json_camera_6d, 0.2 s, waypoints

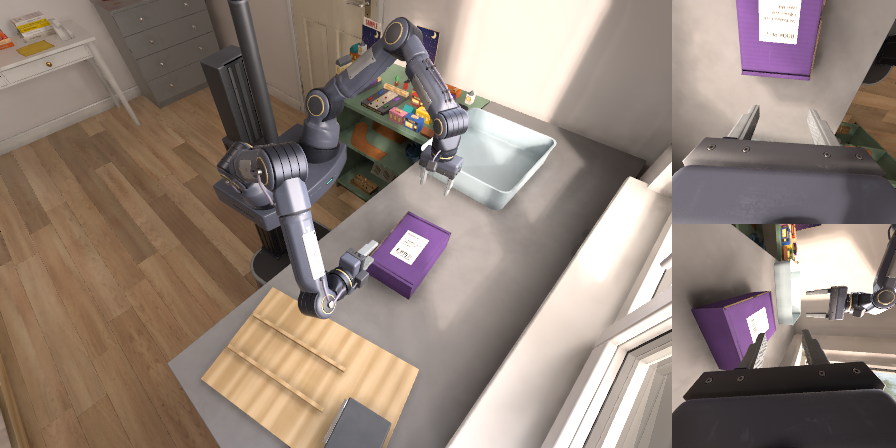R 94 78 896, 61 -45 65, 11 -76 -63, 50. L 306 -119 1023, 5 62 78, -78 -46 42, 70. Base. Camera 953, -5 -63 -78
{"right": {"position": [0.094, 0.078, 0.896], "rotation": [-0.781, -0.463, 0.419, 0.113, -0.765, -0.634], "gripper": 0.050}, "left": {"position": [0.306, -0.119, 1.023], "rotation": [-0.624, 0.629, -0.463, -0.780, -0.463, 0.421], "gripper": 0.070}, "base": [0.000, 0.000, 0.000]}

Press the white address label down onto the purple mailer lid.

{"done": true}
